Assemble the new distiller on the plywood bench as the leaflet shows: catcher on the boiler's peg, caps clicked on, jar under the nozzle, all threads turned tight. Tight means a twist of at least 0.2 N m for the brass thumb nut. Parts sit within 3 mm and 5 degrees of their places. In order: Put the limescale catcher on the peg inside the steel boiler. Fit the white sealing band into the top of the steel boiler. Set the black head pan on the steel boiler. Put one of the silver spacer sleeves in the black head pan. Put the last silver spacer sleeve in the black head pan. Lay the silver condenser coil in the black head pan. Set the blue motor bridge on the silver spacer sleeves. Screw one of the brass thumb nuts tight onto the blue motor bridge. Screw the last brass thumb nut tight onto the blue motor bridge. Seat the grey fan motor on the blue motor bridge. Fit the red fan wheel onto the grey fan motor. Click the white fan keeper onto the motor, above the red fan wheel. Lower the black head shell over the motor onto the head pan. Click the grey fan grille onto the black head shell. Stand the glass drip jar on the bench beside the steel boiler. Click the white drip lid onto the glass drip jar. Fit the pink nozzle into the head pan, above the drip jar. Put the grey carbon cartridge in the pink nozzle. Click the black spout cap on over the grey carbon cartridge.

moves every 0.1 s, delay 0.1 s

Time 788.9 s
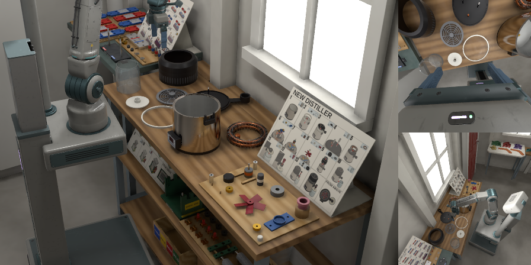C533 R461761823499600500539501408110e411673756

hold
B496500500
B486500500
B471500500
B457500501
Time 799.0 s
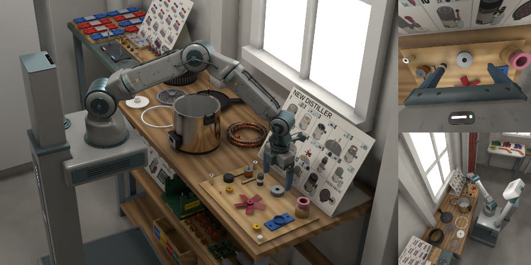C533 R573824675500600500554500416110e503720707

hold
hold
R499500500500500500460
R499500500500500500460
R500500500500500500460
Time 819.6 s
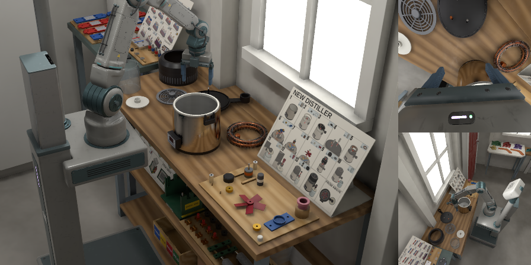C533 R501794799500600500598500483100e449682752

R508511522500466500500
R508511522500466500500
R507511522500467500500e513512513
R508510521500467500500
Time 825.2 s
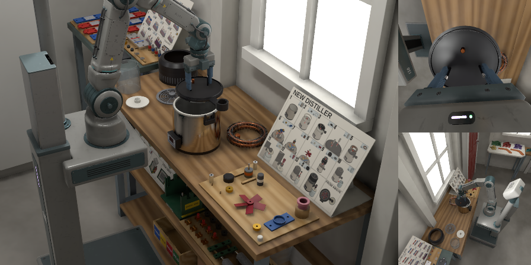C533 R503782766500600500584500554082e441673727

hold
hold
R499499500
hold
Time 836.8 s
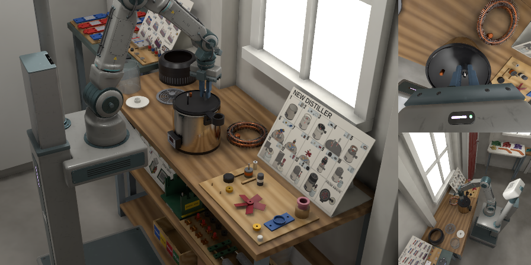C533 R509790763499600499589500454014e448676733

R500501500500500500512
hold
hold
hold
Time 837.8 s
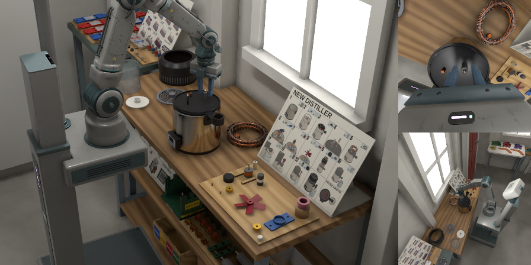C533 R509783763499600499589500454032e444674730

R524483472500508500500
R532500463500511500500
R537518458500512500500
R538529458500512500500
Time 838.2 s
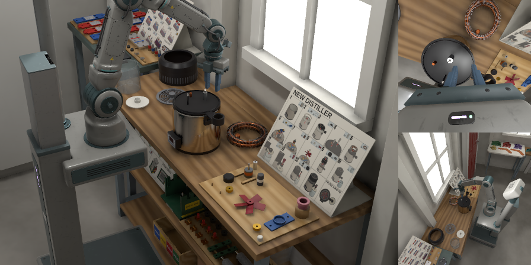C533 R518778753499600499583500445032e446675728

R536536458500511500500
R536538460500511499500
R535540460500511499500e543523502
R534540461500511499500
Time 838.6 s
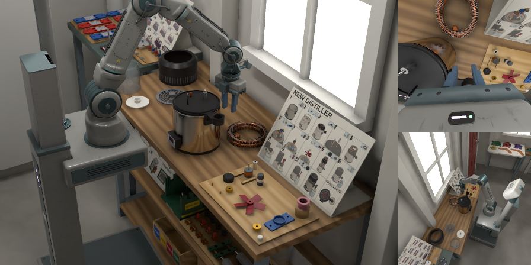C533 R533791736499600500573501432032e462681729

R535539461500511499500
R535539461500511499500
R532540463500510499500
R527540469499509499500
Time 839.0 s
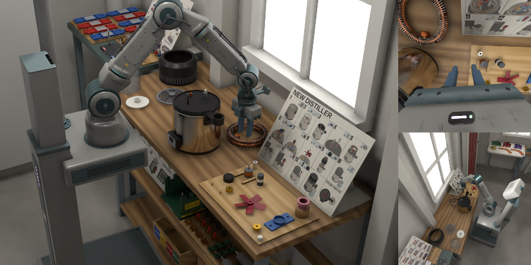C533 R550810718499600500560501420032e484696726

R518534480499506499500
R509526491
R503514498
hold
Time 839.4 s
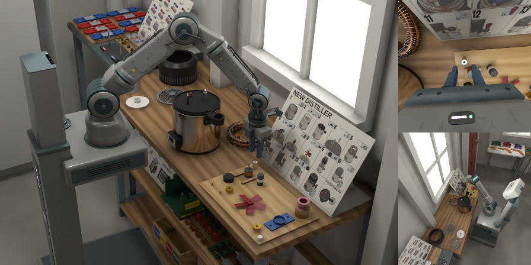C533 R556822711500600500554500416032e492704724

R500500501
hold
hold
hold
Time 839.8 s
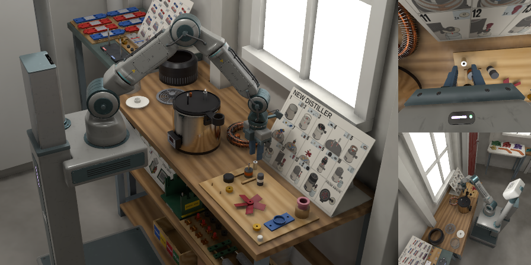C533 R556823711500600500554500416032e493704724

R500508501
R500517502
R500522502
R500520501
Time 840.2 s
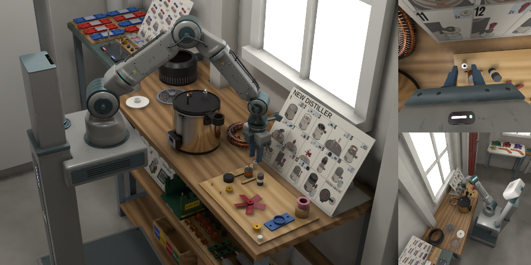C533 R556829712500600500555500416032e495707724

R499517501
R500515500
R500509500
hold
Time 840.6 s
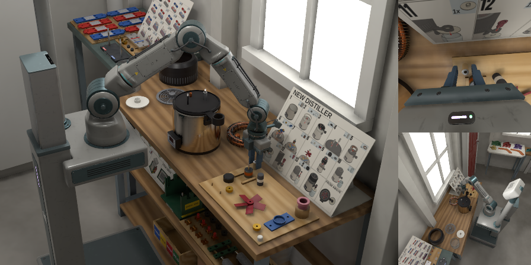C533 R556835712500600500554500416032e497711724

hold
R500500500500500500468
hold
hold
hold
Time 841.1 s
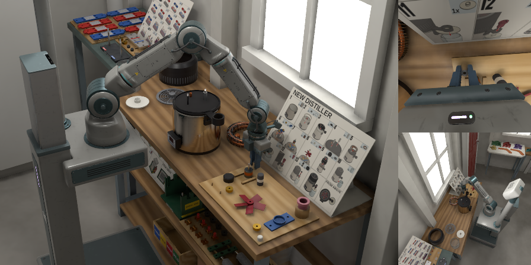C533 R556835712500600500554500416015e497711724

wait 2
R499487501
R497473502
R490456507
R483447512
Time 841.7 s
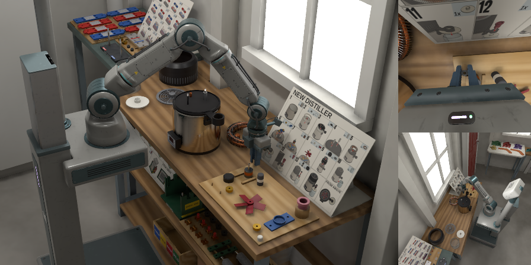C533 R556830712500600500554500416014e495707724

R476442516
R473443518
R471445519
R469446520501501501500
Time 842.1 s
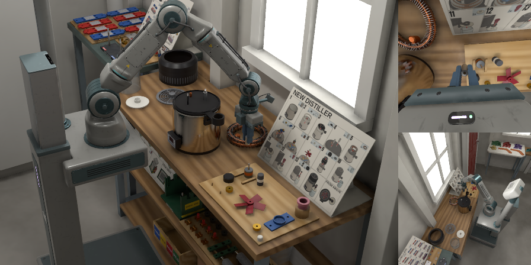C533 R547807718501600500555499416014e479692727

R467447522
R465449523
R461455526
R457463529
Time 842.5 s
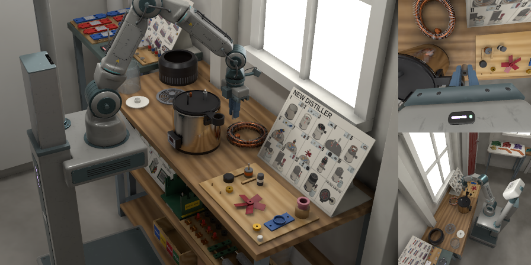C533 R534786727501600500554500416014e459679727

R452474533
R448484536
R446487537
R448487536
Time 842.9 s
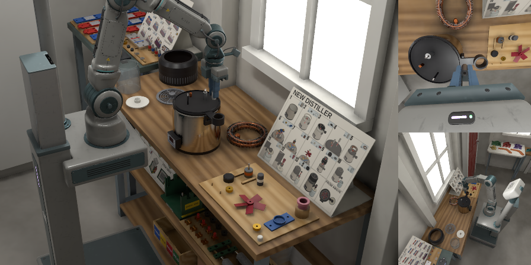C533 R511773741500600500554500416014e434671721

R455492531
R463500525
R477510516
R489516508
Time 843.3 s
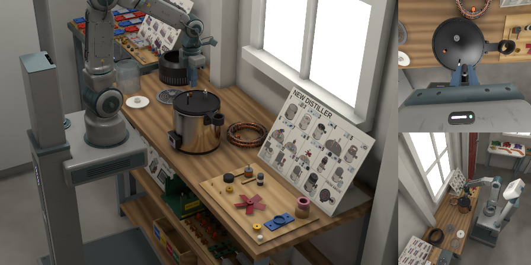C533 R495771752500600500554500416014e425670717

R498513502
R500506501
R500500500
hold
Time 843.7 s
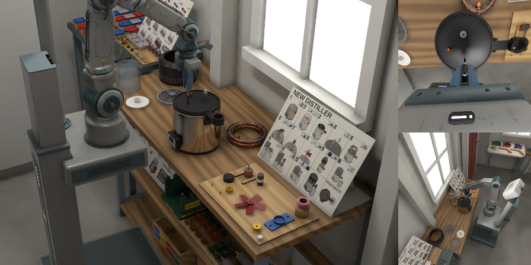C533 R492775753500600500554500416014e426670718

hold
hold
R500505499
R501510499
R501512499500500501500
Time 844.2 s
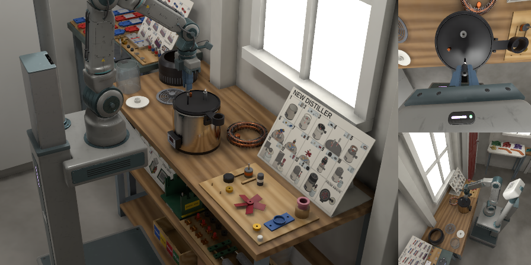C533 R492777753500600500554500416014e427670719

R501510500
R500512500
R499517500
R500520500
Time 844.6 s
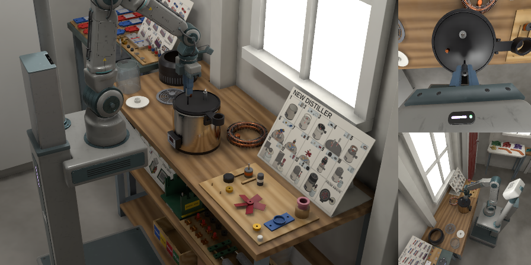C533 R493781753499600500554501416014e429671720

R500520500
R500516500
R500512500
R500507500
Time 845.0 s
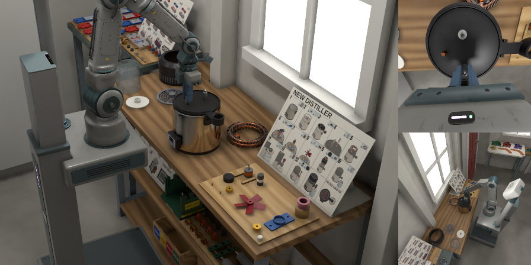C533 R493789753499600500554501416014e434671724

hold
hold
R500500500
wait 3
R500500500500500500512
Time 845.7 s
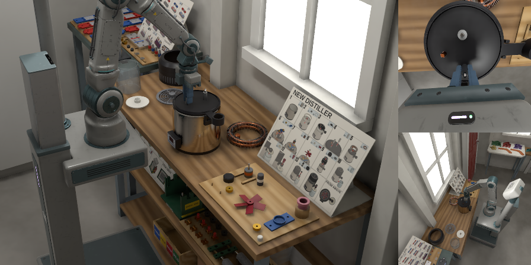C533 R493790753499600500554501416014e435672724

hold
hold
hold
R502488500500499500516
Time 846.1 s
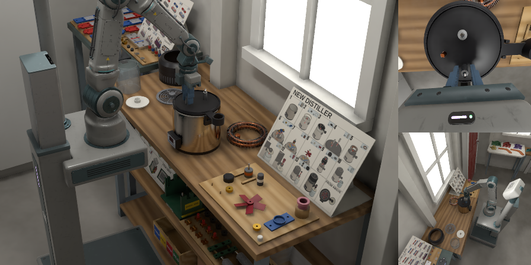C533 R493790753499600500554501416026e435672724

R505476502500496500500
R517468506500487500500
R530468510500478500500
R541477514499471500500
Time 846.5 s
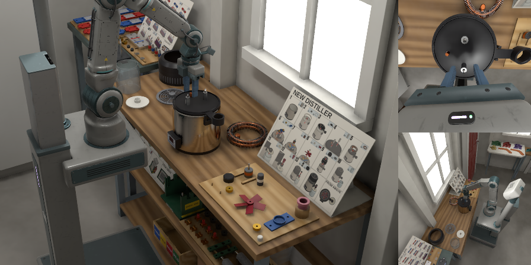C533 R499779756499600500567501426042e433671723

R545487516499468500500
R546497517500467500500
R547505517500466500500
R547515516500466500500
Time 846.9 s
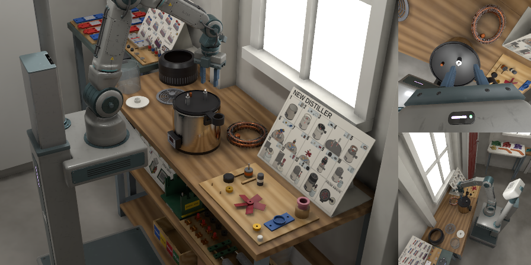C533 R517776763499600499593501464042e447675731

R547525516500466499500
R546535516501467499500
R545542516501467500500
R544546516500468500500
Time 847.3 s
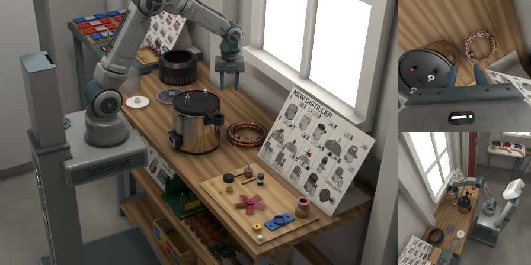C533 R536789770499600500599501511042e467686739

R544548516500468499500
R543548516500469499500
R543548515500469499500
R539548514501472500500
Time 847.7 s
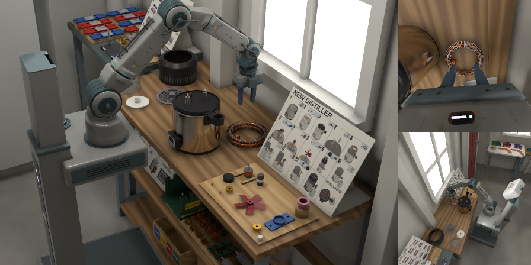C533 R551806776499600499588501548042e482698742

R533546512501476500500
R521538508501484499500
R510529504500492499500
R503515502
